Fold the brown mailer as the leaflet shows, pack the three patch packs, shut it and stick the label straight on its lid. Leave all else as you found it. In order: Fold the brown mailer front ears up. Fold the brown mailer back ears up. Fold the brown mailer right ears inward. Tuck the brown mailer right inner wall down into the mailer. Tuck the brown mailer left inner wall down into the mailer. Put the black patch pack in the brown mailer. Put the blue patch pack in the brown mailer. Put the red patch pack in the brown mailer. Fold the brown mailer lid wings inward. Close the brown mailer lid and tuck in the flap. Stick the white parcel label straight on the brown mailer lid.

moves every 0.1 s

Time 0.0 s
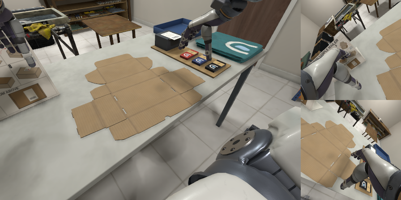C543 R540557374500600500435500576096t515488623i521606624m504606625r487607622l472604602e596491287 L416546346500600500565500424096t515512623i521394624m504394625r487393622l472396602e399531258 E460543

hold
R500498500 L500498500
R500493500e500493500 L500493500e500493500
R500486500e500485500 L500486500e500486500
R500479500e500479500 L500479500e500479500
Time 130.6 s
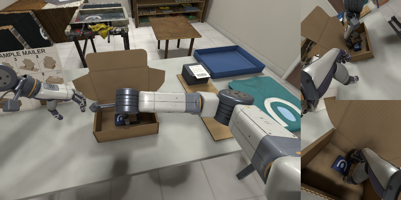C545 R476626350500600500482500598064t515507625i521586625m504586626r487587622l473589609e564585325 L429604336500600500415500448062t515492624i521415625m504414625r487414621l472412609e373584258 E488546

R501470499t500498500i500502500m500503500r500503500l500502499e499484506
R506460499i500502500m500502500r500502500
R514456499i500502500m500502500r500502500l500502499
R530464500
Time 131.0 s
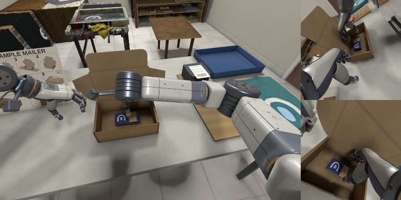C545 R479611350500600500482500598067t515506625i521588625m504588625r487589622l474587610e566578328 L429605336500600500415500448062t515492624i521415625m504414625r487414621l472412609e373584258 E488546

R545479501l499504499
R556492503e554494488
R557498503e555492484
R557500503
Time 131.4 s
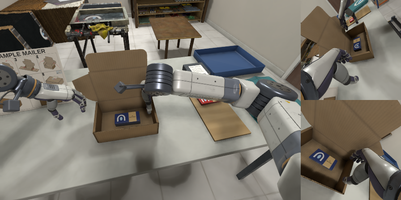C545 R501607351500600500482500598068t515505625i521588625m504589625r487589622l473591609e585575324 L429605336500600500415500448062t515492624i521415625m504414625r487414621l472412609e373584258 E488546

R556501503
R556500506
R555500510
R553500517500499500500
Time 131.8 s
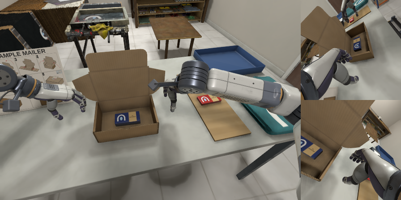C545 R523607354500600500482500598068t515505625i521588625m504589625r487589622l473591609e606572312 L429604336500600500415500448062t515492624i521415625m504414625r487414621l472412609e373584258 E488546

R551501522e539484469
R551500527500499500500e534484470
R549500529500498500500
R549500530
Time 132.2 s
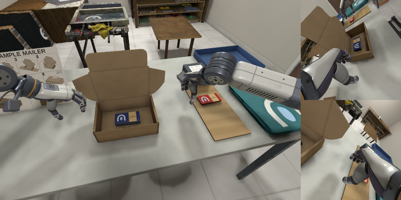C545 R543607365500600500479500598068t515505625i521588625m504589625r487589622l473591609e620567300 L429604336500600500415500448062t515492624i521415625m504414625r487414621l472412609e373584258 E488546

R549501530500498500500
R548501529500498500500
R548503529500498500500
R546510527
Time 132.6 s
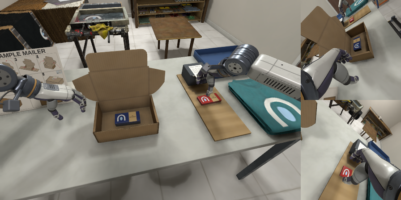C545 R563608376499600500477500597068t515505625i521588625m504589625r487589622l473591609e626564293 L429605336500600500415500448062t515492624i521415625m504414625r487414621l472412609e373584258 E488546

R541519522501499499500
R532526514
R520528507
R511522503500500500500
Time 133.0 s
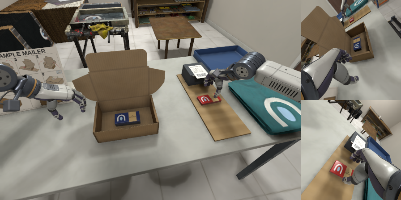C545 R574618382500600500476500597068t515505625i521588625m504589625r487589622l473591609e628565290 L429604336500600500415500448062t515492624i521415625m504414625r487414621l472412609e373584258 E488546

R507515501
R503506501
hold
R500500500
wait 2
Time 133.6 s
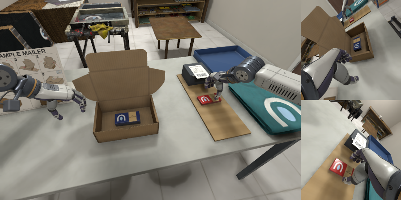C545 R576621382500600500476500597068t515505625i521588625m504589625r487589622l473591609e628566289 L429605336500600500415500448062t515492624i521415625m504414625r487414621l472412609e373584258 E488546

R500502500
R500506500500499500500r500498500l500498500
R500512501t500504500i500497500m500499500
R500516501500499500500t500502500m500497500r500498500l500498500
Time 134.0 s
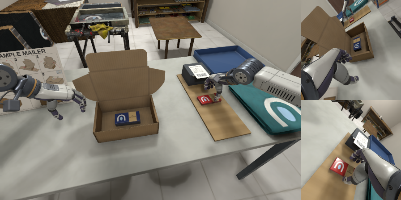C545 R576624382500600500475500597066t515507625i521587625m504588625r487588622l473589609e628566290 L429604336500600500415500448062t515492624i521415625m504414625r487414621l472412609e373584258 E488546

R499518501500499500500t500503500i500498500m500499500
R499518500t499499500r500499500e499502501
R500514500t500504500i500498500m500499500r500499500
R500510500t500499500i499500500m500500499
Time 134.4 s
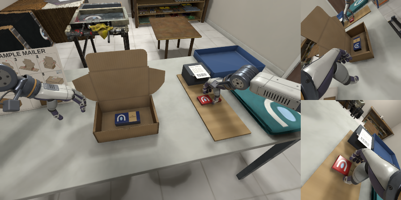C545 R576630382500600500474500597063t515508625i521586625m504587625r487587622l473588609e627568290 L429605336500600500415500448062t515492624i521415625m504414625r487414621l472412609e373584258 E488546

R500506500t500504500i500498500m500499500
Rt500499500i500501500m500499500
hold
Rt500504500i500495500m500494500r500494500l500494500
Rt500500499i500499500m500499500
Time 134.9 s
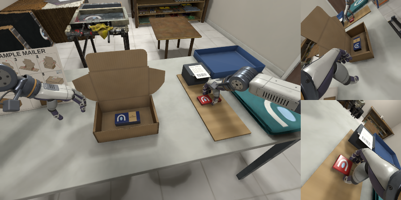C545 R576631382500600500474500597060t515509625i521585625m504585625r488585622l473587609e627568290 L429604336500600500415500448062t515492624i521415625m504414625r487414621l472412609e373584258 E488546

Rt500505500i500497500m500499500r500494500l500495500
Rt500510499i500495500m500498500r500496500l499496500
Rt500512499i500494499m500496499r500497500
Rt500511499i500494500m500496500r500498500l500497500
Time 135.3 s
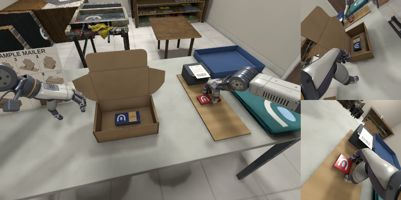C545 R576631382500600500474500597051t516515624i521581625m504582625r487580622l472580609e627568290 L429604336500600500415500448062t515492624i521415625m504414625r487414621l472412609e373584258 E488546

R500499500t500511499i500493500m500496500l500497500
R500495500i500493500
R500488500i500492499m500496499l500498500
R500477500i500493499
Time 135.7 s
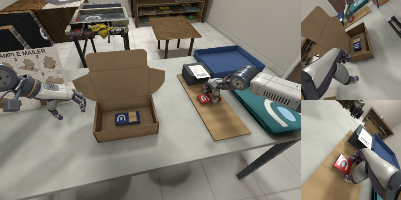C545 R576629382500600500475500597050t516515624i521580626m504580625r487580622l472577609e627568290 L429604336500600500415500448062t515492624i521415625m504414625r487414621l472412609e373584258 E488546

R499467499r500498499
R495457497
R488451494
R474459486500501500500
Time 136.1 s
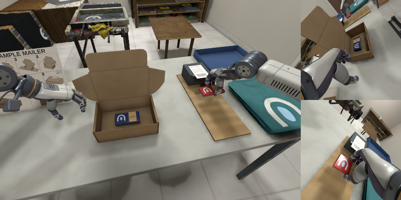C545 R574613381500600500475500597050t516514624i521580625m504580625r487579621l473577609e628564290 L429604336500600500415500448062t515492624i521415625m504414625r487414621l472412609e373584258 E488546

R461473478500502500500
R452488472
R449495471500502500500e490502515
R448500470499502500500
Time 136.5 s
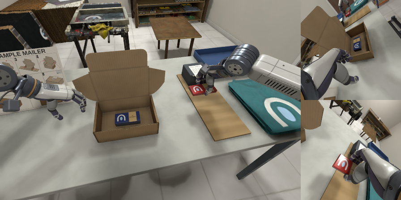C545 R556606371500600501477499597050t516514624i521580625m504580625r487579621l473577609e626564293 L429604336500600500415500448062t515492624i521415625m504414625r487414621l472412609e373584258 E488546

R448500471499503500500
R447501470
R448501472500502500500
R446501473500502500500
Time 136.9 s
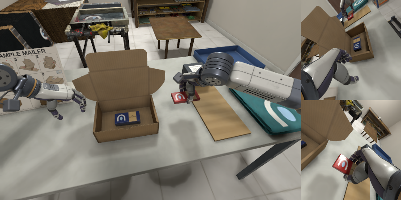C545 R535606359500600500480500598050t516514624i521580625m504580625r487579621l473577609e617568303 L429604336500600500415500448062t515492624i521415625m504414625r487414621l472412609e373584258 E488546

R445501477500502500500e461512534
R443502484e454511535
R441503489e448511534
R441504494e444510531
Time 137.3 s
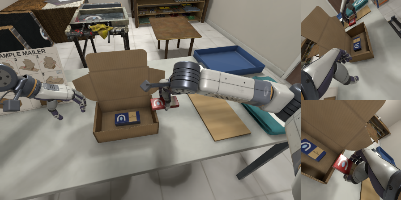C545 R513607352500600500482500598050t516514624i521580625m504580625r487579621l473577609e599573317 L429605336500600500415500448062t515492624i521415625m504414625r487414621l472412609e373584258 E488546

R441504497e443509526
R441504498e442506522
R443504498
R450503498
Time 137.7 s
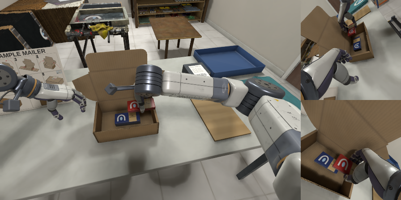C545 R489609351501600500482500598050t516514624i521580625m504580625r487579621l473577609e576576327 L429604336500600500415500448062t515492624i521415625m504414625r487414621l472412609e373584258 E488546

R459503499
R472502500500501501500
R483501500
R493500500
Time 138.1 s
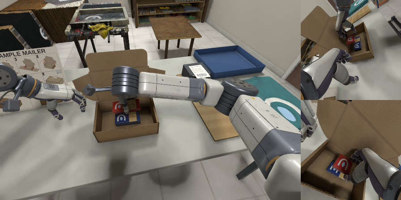C545 R476610351500600500483500599050t516514624i521580625m504580625r487579621l473577609e563577328 L429604336500600500415500448062t515492624i521415625m504414625r487414621l472412609e373584258 E488546

hold
Rt499512498m500498500
hold
hold
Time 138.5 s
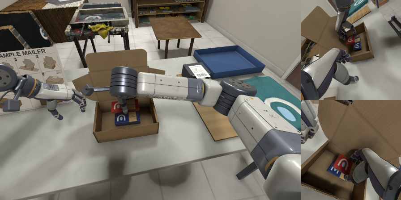C545 R476610350500600500483500599050t515515624i521580625m504580625r487580621l473577609e562577329 L429604336500600500415500448062t515492624i521415625m504414625r487414621l472412609e373584258 E488546

R500505500
R500511500
R500521500
R500528500e503510496
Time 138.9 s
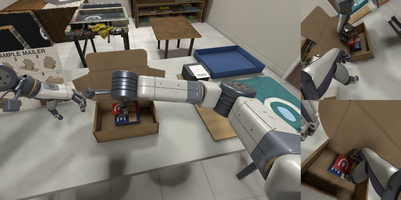C545 R476614351500600500483500598050t515515624i521580625m504580625r487580621l473577609e563579328 L429604336500600500415500448062t515492624i521415625m504414625r487414621l472412609e373584258 E488546

R500529500
R500524500
R500517500
R500512500t500509500i500495500r500499500
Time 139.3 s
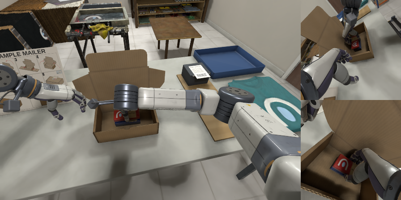C545 R476624350500600500483500598050t515515624i521580625m504580625r487580621l473577609e564584326 L429605336500600500415500448062t515492624i521415625m504414625r487414621l472412609e373584258 E488546

R500506500t500503500i500498500m500499500
Rt500499500i500501500m500501500r500501500l500501500
Rt500497500i500503500m500503500r500503500l500504500
Rt500495500i500505500m500506500r500506500l500506500
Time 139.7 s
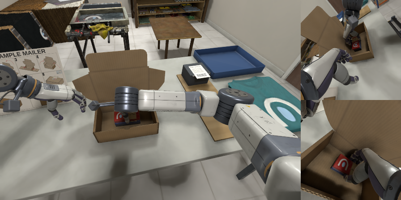C545 R476626351500600500483500598054t515513624i521581626m504581625r487581621l473578609e564584326 L429605336500600500415500448062t515492624i521415625m504414625r487414621l472412609e373584258 E488546

Rt500494500i500506500l501508500
Rt500496500i500503500m500503500
hold
Rl500501501
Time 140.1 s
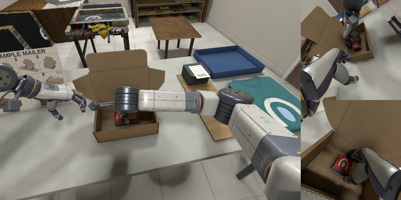C545 R476626350500600500483500598063t515508624i521586626m504586625r487586621l473586609e564584326 L429605336500600500415500448062t515492624i521415625m504414625r487414621l472412609e373584258 E488546

Rl499501500
Rl499501500
Rt500501500
Rl500501500
hold
R500498500l500501500
R500493500
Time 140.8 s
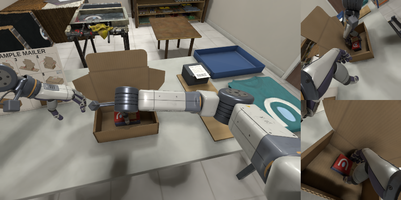C545 R476625350500600500483500599063t515508624i521586626m504586625r487586621l473588609e564584326 L429605336500600500415500448062t515492624i521415625m504414625r487414621l472412609e373584258 E488546

R500484499t500498500i500501500m500501500r500502500l500502500
R500475499l500501500
R500464499502499500500t500497500i500502500m500502500r500503500l500502500e499482507
R500454500505498502500e502476508
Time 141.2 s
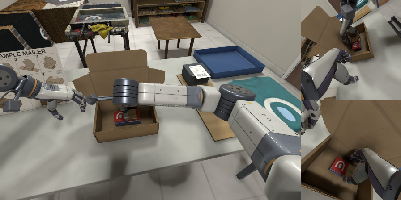C545 R476616350500600501482499598065t515506624i521587626m504587625r487588621l472590609e563580327 L429605336500600500415500448062t515492624i521415625m504414625r487414621l472412609e373584258 E488546

R501450501509497503500t500499500r500501500
R502453503514496505500l500501500
R502458505517495506500r500499500
R501462506518494507500 L500500500
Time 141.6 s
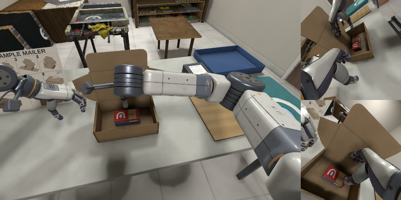C545 R476597352493598518478480596067t515505624i521588626m504588625r487589621l473590609e566572329 L429604336500600500415500448062t515492624i521415625m504414625r487414621l472412609e373584258 E488546

R501464506517495506500t500503500i500499500m500499500
R501464506518495506500t501508500i500497500m500498500l500499500e513488500
R501464506518495507500t500503500i500499500m500499500e516486500
R502463506518494507500t500499500e517487499
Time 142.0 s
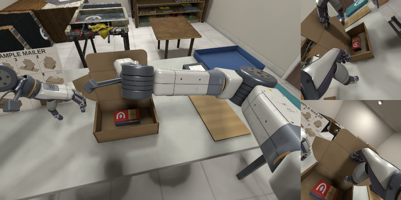C545 R476582355482589541474456586061t515511625i521586626m504587625r487588621l473589609e572567330 L429605336500600500415500448062t515492624i521415625m504414625r487414621l472412609e373584258 E488546

R502464506518494506500r500499500
R501464506518494506500
R501465506518494507500
R501465507518495507500i500499500
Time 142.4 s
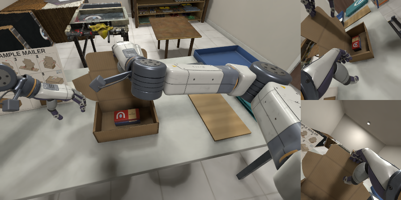C545 R476567358471575560472434570064t515507625i521587626m504587625r487587621l473589609e578564329 L429604336500600500415500448062t515492624i521415625m504414625r487414621l472412609e373584258 E488546

R502465507518495507500t500503500m500499500r500499500l500499500e514496496
R501465507518494507500t500507500i500497500m500498500e516493496
R501469509518494507500t500501500i500501500m500499500e515498495
R501475511517495508500t500498500i500501500
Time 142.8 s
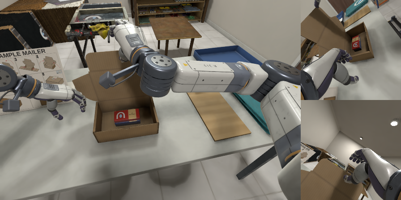C545 R476552362459555573475416548058t515512625i521585626m504585625r487586621l473588609e584562327 L429604336500600500415500448062t515492624i521415625m504414625r487414621l472412609e373584258 E488546

R500483514516495509500i500501500
R500491516516494509500
R500498516515494509500i500499500
R500501514512496508500
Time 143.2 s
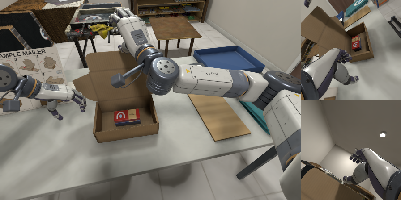C545 R476546368448532579483405527062t515508625i521586626m504586625r487586621l473588609e587570324 L429605336500600500415500448062t515492624i521415625m504414625r487414621l472412609e373584258 E488546

R499502511509497506500
R499501508506498504500
R500501505504499502500e501503499
hold
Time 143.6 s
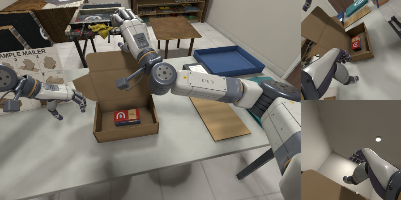C545 R475547371444521580488402517062t515508625i521585626m504586625r487586621l473588609e588575323 L429605336500600500415500448062t515492624i521415625m504414625r487414621l472412609e373584258 E488546

hold
hold
R499504504
R498509508
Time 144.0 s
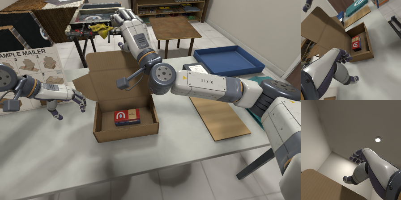C545 R475547373444521580488402517062t515508625i521585626m504586625r487586621l473588609e588574323 L429604336500600500415500448062t515492624i521415625m504414625r487414621l472412609e373584258 E488546

R498512507
R500511499
R503509481
R506510464e509507494
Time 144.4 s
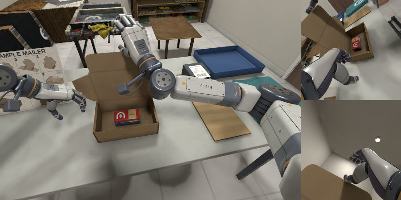C545 R476551369444520580488402516056t514514625i521585626m504586625r487586621l473588609e588577322 L429604336500600500415500448062t515492624i521415625m504414625r487414621l472412609e373584258 E488546

R507513459t500494500e510508493
R506515464t501491500e508510493
R505518470t501488499e505512493
R504520475t501485499
